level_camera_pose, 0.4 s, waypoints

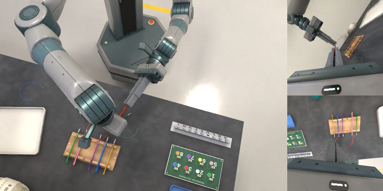R -112 752 164, 0 100 0, -85 0 52, 2. L -52 761 259, -53 0 -85, -57 74 36, 4. Camera 1775, 0 94 35, 100 0 0
R472688291500600500415500552002 L487690315447500415443574536004

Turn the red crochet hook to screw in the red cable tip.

R472688291500600500415500552000 L487690315447500415507600496000
